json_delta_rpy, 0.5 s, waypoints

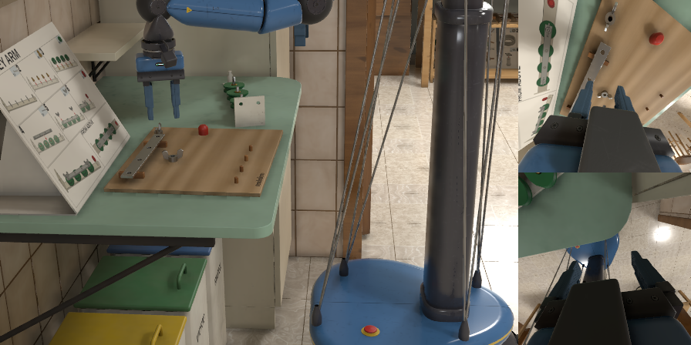R 271 -177 131, 0 0 -100, -4 -100 0, 94. L 534 386 96, 0 -1 -100, -97 -25 0, 42. Base. Camera 176 1997 597, 9 -93 -36, -100 -9 -2

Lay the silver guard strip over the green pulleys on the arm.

{"right": {"position": {"x": 0.1, "y": 0.1, "z": -0.1}}, "left": {"position": {"x": 31.3, "y": 58.0, "z": -41.5}, "rotation": {"roll": 0.2, "pitch": -0.5, "yaw": -17.3}, "grip": 0.41}}
